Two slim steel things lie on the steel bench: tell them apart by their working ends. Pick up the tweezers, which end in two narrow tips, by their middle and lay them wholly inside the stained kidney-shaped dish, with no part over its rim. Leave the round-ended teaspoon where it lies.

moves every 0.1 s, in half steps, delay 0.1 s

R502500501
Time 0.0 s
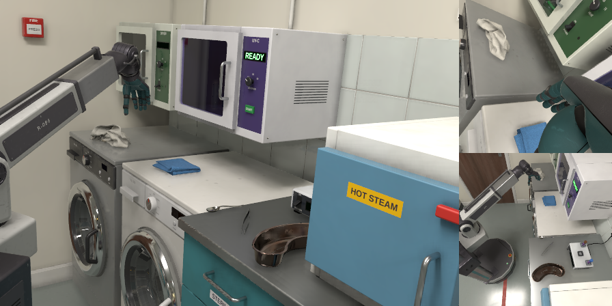C514 R418571665500600500517500599093t515490622i521603619m504605623r487605619l472601598e407530616

Rm500499500
Ri498500500m500485501r500493502l500498501
Ri496500500m500461494r500464501l501481507
Ri495500500m501442477r501442485l504457503
Rm502449466r503439464l509440482
Rm502470470r504461462l509451468
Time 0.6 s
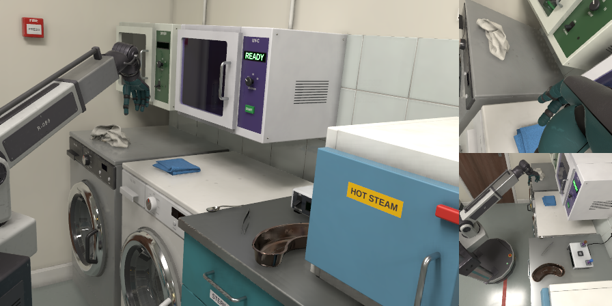C514 R418571665500600500517500598070t515490622i517603619m505548604r488548608l475559602e408530616

Ri499500500r503483472l507474470
Rm501497493l503492483
hold
R505500496500502500500t500504500i500497501r500500497
R513500487500504500500t500508500i500494502l501500499
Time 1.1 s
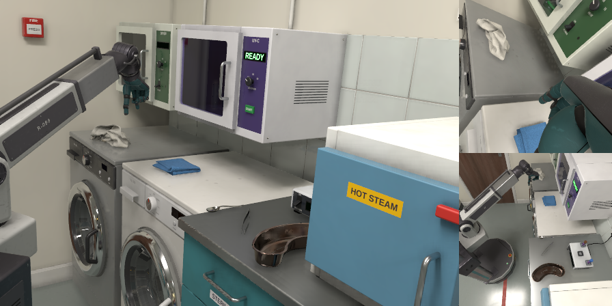C514 R419571664500600500518500598062t515492622i516602619m506537587r491531579l481532571e408530616

R530502471500510500500t500510500i500491503
R549502455500516500500t500511500i499490503
R563500440500522500500t500511500i499489502
R573500427499528502500t500511500i500489502
R577502421499530502500t500510500i500489501
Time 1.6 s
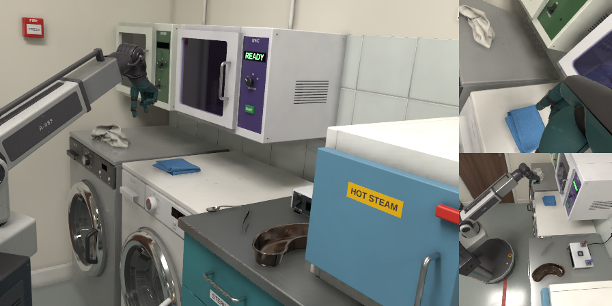C514 R431571652499600500533500594040t515507622i515587622m507537587r491532579l482532571e414530604

R578502419498532499500t500507500i500490501
R578502419498532499500t500506500i500490500
R578502419498532499500t500504500i500491500
R578504419498534499500t500505500
R578504419498534499500t500507500
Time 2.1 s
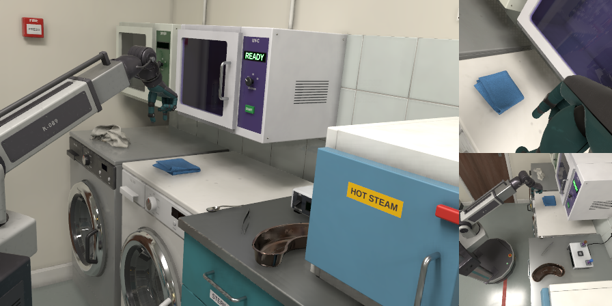C514 R451571630499600500559500581023t515517622i515573623m507537587r491532579l482532571e424531587

R578506419498534499500t500497500i500497500
R578508419498534499500t501507498i501488498m500499498r500499497l501500498
R577510421498534499500t500500499i499500500m500499500r500500499l501500500
R579510422498534499500t500504500i500503500
R579512422498536499500t500504500i500499500l500500501
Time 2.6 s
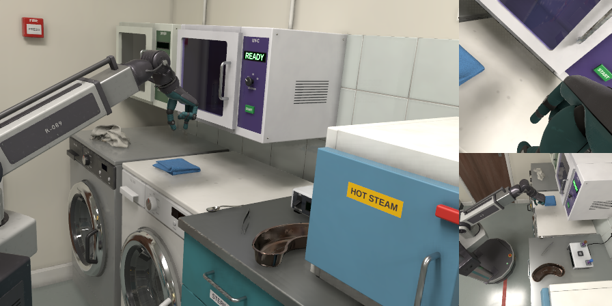C514 R472573608499600500581501559016t515521621i515569623m507536586r491531578l482532570e435533573

R579514422498536499500t500502501i500502500
R579516422498534499500i500502500
R579518422498534499500
R578522423498534499500
R578526423499532497500
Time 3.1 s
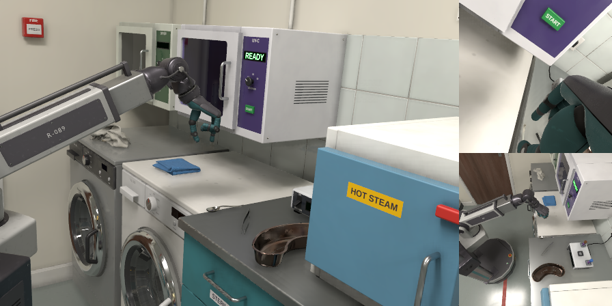C514 R492578586499600500595501531015t515523622i515571623m507536587r491532578l482532570e448537561

R577528425499532497500
R577532425498532499500
R576540427498530499500
R573546427498528499500
R568554432498526499500
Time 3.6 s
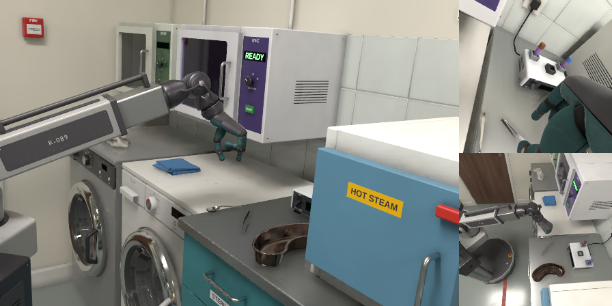C514 R511587566499600501600501504015t515523622i515571623m507536587r491532578l482532570e462544551

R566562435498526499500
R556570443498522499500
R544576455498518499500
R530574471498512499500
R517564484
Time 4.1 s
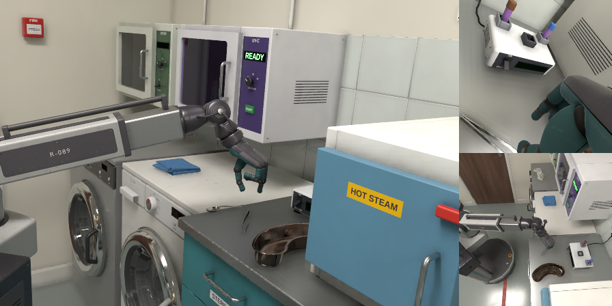C514 R525607551499600500599501486015t515523622i515571623m507536587r491532578l482532570e473559544

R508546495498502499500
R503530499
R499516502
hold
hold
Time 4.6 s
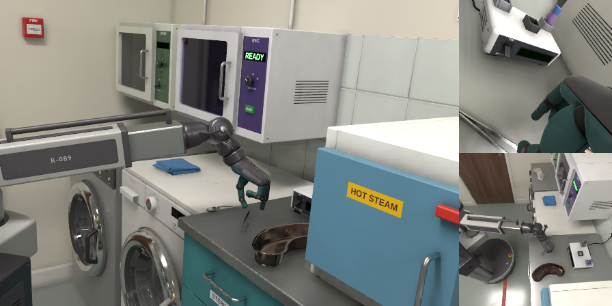C514 R525613550500600500599500485015t515523622i515571623m507536587r491532578l482532570e474565543

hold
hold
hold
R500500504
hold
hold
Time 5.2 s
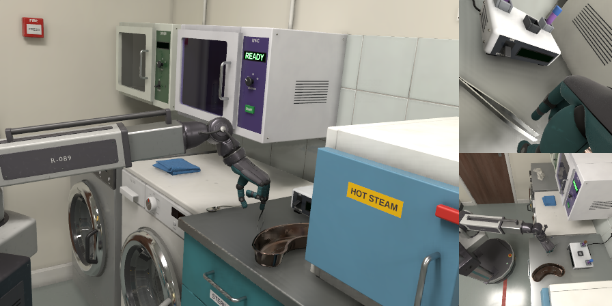C514 R525613551500600500599500485015t515523622i515571623m507536587r491532578l482532570e474565543

R500498504
R505500515
R512502531
R522508549
R525514558
R519518545
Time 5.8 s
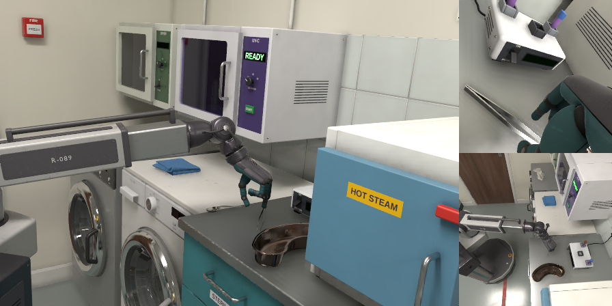C514 R529614558500600500599500485015t515523622i515571623m507536587r491532578l482532570e479567551

R509520524
R504512509
hold
R499500502
hold
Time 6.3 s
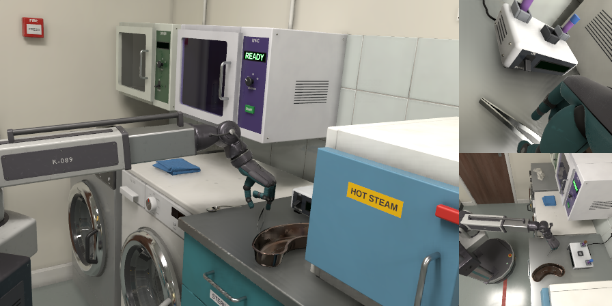C514 R531617562500600500599500485015t515523622i515571623m507536587r491532578l482532570e480569554

hold
hold
R499502502
R499506502
R499510502
R501512503
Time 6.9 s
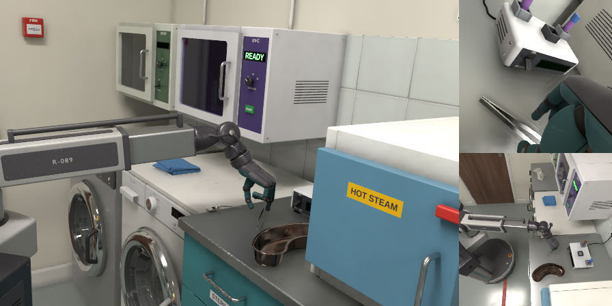C514 R531618562500600500599500485015t515523622i515571623m507536587r491532578l482532570e480570554

R501512503
R499512502
R499510502
R499510502
R499510502
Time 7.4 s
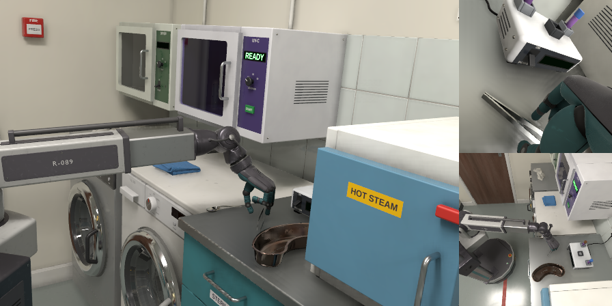C514 R531621562500600500599500485015t515523622i515571623m507536587r491532578l482532570e480572554

R499512502
R501512503
R501512503
R499508502
R499504502
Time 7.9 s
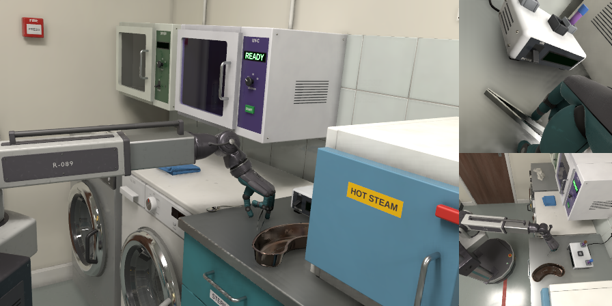C514 R531624562500600500599500485015t516523622i515571623m507536587r491532578l482532570e480575554

R499500502
Rt499500500
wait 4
R505500503t500503500i500499500
R509500501t500506500i500497500
R509500501
Rt500505500i500496500
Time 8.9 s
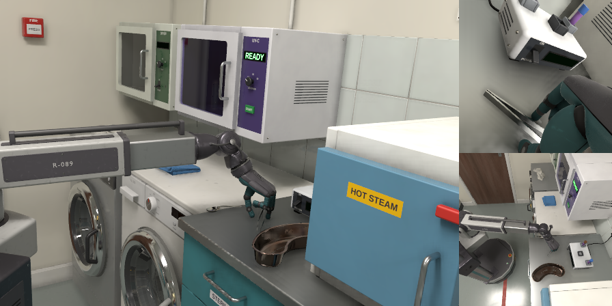C514 R532624562500600500599500485011t515527622i515569623m507536587r491532578l482532570e481575554

Rt500505500i500496500
Rt500505500i500496500
R499500502t499505500i500496500
Rt500505500i501495500
Rt500504499i501495499
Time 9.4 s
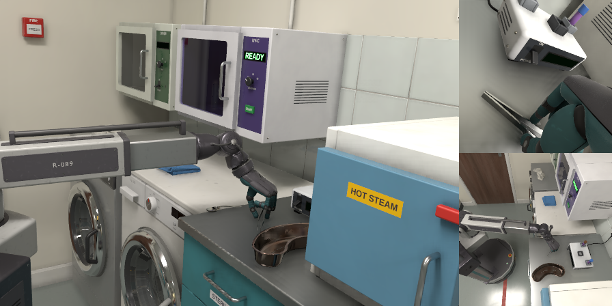C514 R532624562500600500599500485000t515534622i516563622m507536587r491532578l482532570e481575553

Rt500504500i500499500
Rt501508497i501493498m500500499r500499499l501500500
Rt501516494i502484496m500499496r500499496l501500497
Rt503521490i504476492m500498496l502499496
Rm500498496r500499496
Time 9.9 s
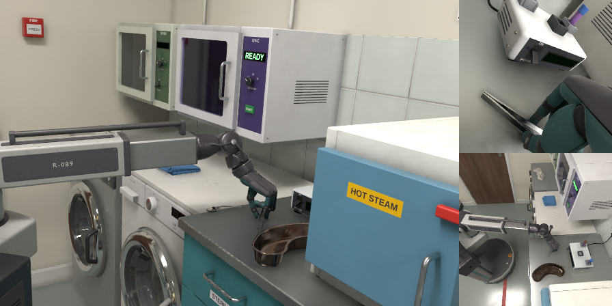C514 R532624562500600500599500485000t515537622i516561622m507535584r492531576l482532569e481575553

R499498502t503522490i504477492m500498496r500499496l502500496
R499492502m500498496r500499496l501499496
R499484502m500499496r500499496l501499496
R499474502m500499496r500499496l501499496
R499462502m500499496r500499496l501500497
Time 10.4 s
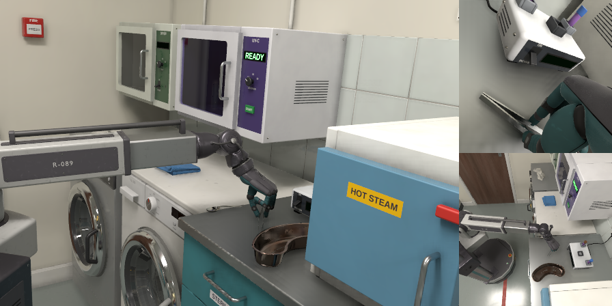C514 R532621562500600500599500485000t515537622i516561622m507533578r492529571l483530562e481572553

R500450500500502500500m500499496r500499496l501500497
R503444488499506497500m500499496r500499496
R507442466499514497500
R510452445499524494500m500500497r500500496l500501499
R513468430499530494500
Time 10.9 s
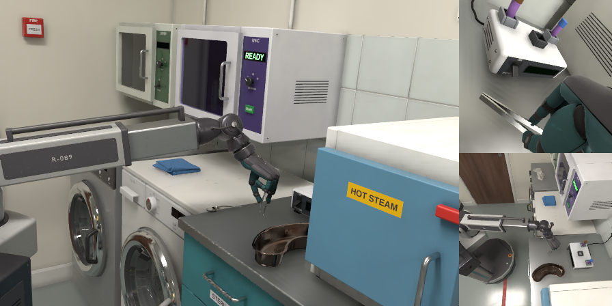C514 R533608557501600500598499478000t515537622i516561622m507531573r492528567l484530558e482561550

R514484420497534493500
R516494416497534493500m500501498
R515500418495534492500
R515500418495534492500
R515502418494534494500
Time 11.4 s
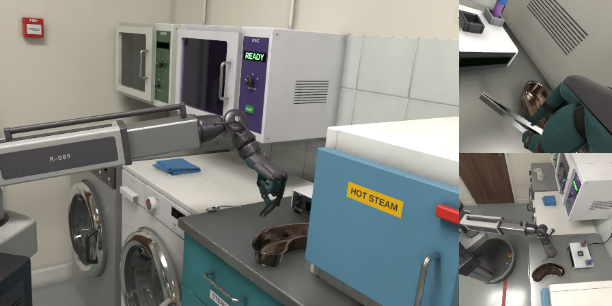C514 R538606535507600497586492450000t515537622i516561622m507532570r492528565l483531557e485561540

R517506419494534494500
R514512428494532494500
R511520444495526497500
R507524462497516498500
R503522483497508498500
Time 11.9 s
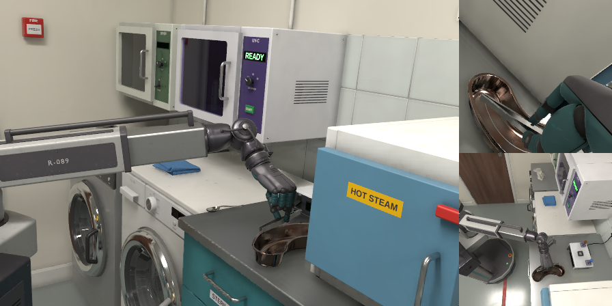C514 R541609516509599491570487429000t515537622i516561622m507533570r492528565l483531557e491566532

R499514497
hold
hold
hold
R501502503
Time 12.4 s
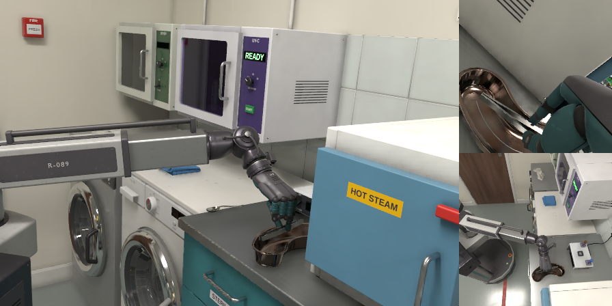C514 R542612515510599490568486428000t515537622i516561622m507533570r492528565l483531557e491568532

R502506504500502500500
R505508503500504500500
R505508503
R504508505500502500500
R502510504500502500500
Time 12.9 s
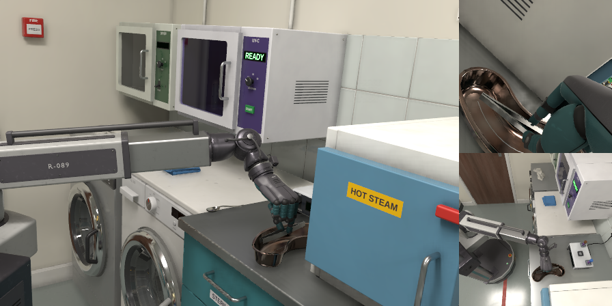C514 R543614515510599490566486427000t515537622i516561622m507533570r492528565l483531557e492570533

R502510504
R501510503
R499510502t504522490r500501498
R499510502
R499510502
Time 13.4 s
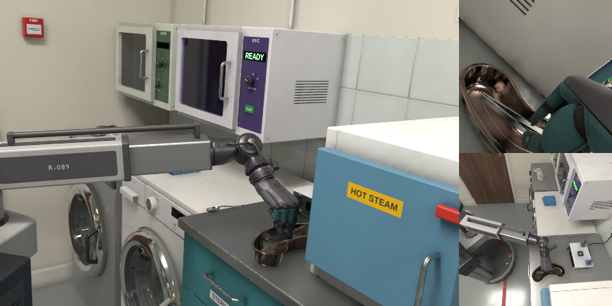C514 R543617515510599490566486426000t515537622i516561622m507533570r492529564l483531557e493572533

R499510502
R499510502
R499510502
R499510502
R499510502
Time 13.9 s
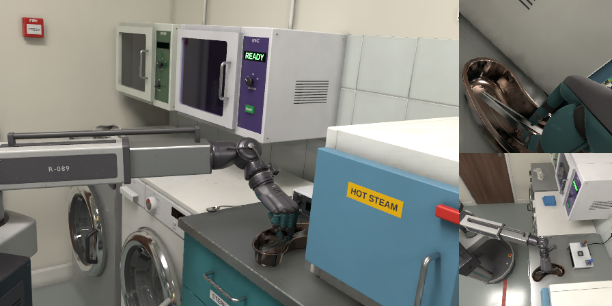C514 R543620515509599490566486426000t516537622i516561622m507533570r492529564l483531557e493575533

R499510502
R499510502
R498506503
R498502503
hold
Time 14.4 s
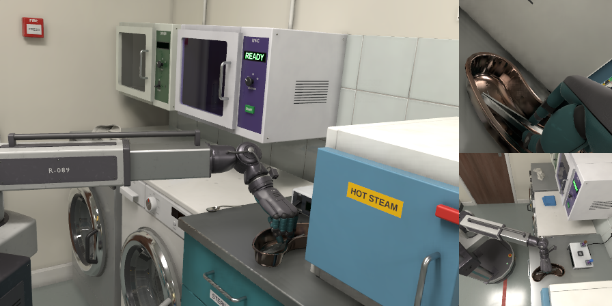C514 R543622515510599490566486426000t516537622i516561622m507533570r492529564l483531557e493577533

hold
Rt502511496i501488497r500500499l501500500
R498498503t500501500i500501500r500500499l499500500
Rt500499500r499500500l500500501
Rr499500500l500500501
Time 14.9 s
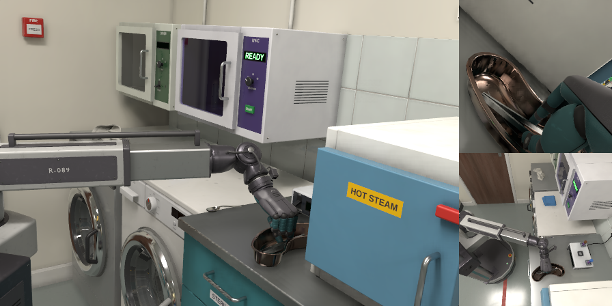C514 R543622515510599490566486426000t515535622i516562622m507533570r492529564l482531557e493577533

R499494502t500499499i500501500r500500501l501500500
R499492502r501500500
R499488502t500495500i499504501m500500501l501500501
R499482502m500502505r499501505l500500502
R499470502i499502500m500501510r499501506l500500509
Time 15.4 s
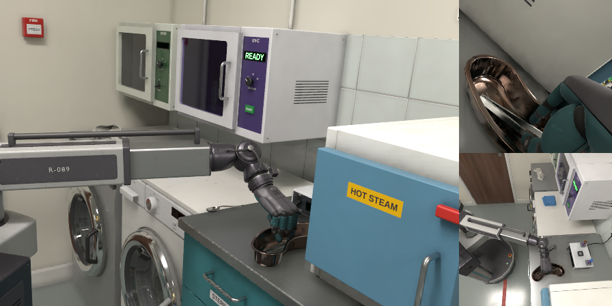C514 R543620515509599490566486426003t515531622i516565623m507533571r493529566l483531558e493575533

R496458502m500500510l500500506
R494444501m500502509r500501503l499501509
R490434501r500501503
R482422498m500503504r499501503l500501505
R473414498m499501503r499501503
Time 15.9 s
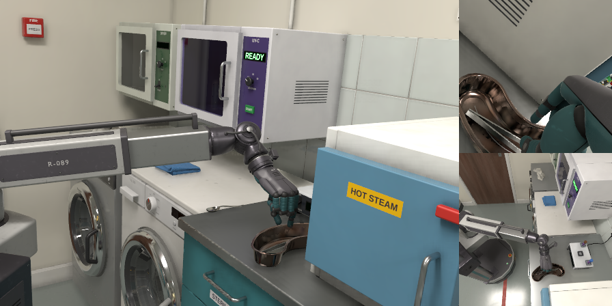C514 R541605515510599490566486426006t515529622i515566622m507536584r492531574l482531568e491562533

R466420498r499501503l501501502
R463436499m500500502r500500502l501501502
R471458498
R479474499r500500501
hold
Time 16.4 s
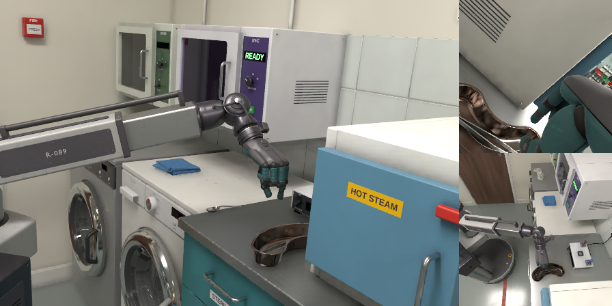C514 R533590514510599490566486426006t515529622i515566622m507536587r491532578l482532570e484550532

hold
hold
hold
R499498502
hold
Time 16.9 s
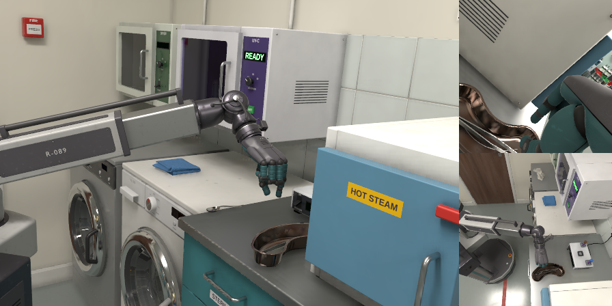C514 R533590514510599490566486426006t515529622i515566622m507536587r491532578l482532570e483549532

hold
hold
hold
hold
hold
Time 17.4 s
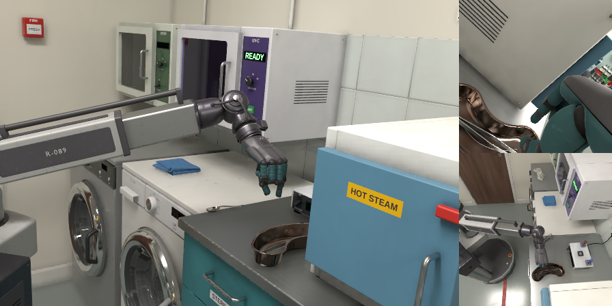C514 R533589514510599490566486426006t515529622i515566622m507536587r491532578l482532570e483549532

done
